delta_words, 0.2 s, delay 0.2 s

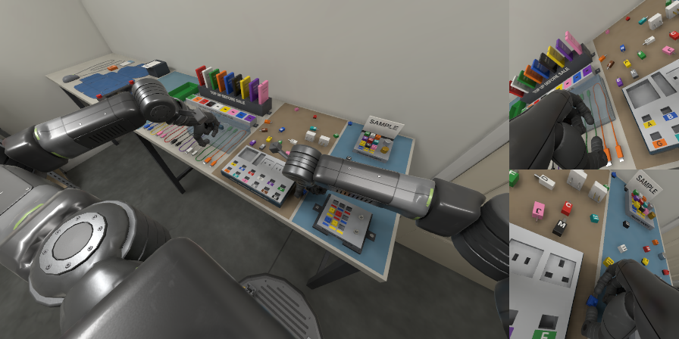R 131 495 294, -13 99 -10, 78 16 60, 10, tips 17 29 106, 17 65 108, 6 43 74, -10 41 66, -21 39 60. L -175 377 441, 0 100 0, -43 0 -90, 10, tips 18 -29 106, 18 -65 108, 6 -43 74, -10 -40 66, -21 -39 59. Base. Head 37 46. Camera 500, -5 78 63, 100 7 0

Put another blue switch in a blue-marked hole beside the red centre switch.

R down 3 tipaway 0 close 4t501505500i501494500m500500500l500500500 L left 1 down 1 tipaway 0 open 1t500500500i500500500m500500500r500500500l500500500 B500500500
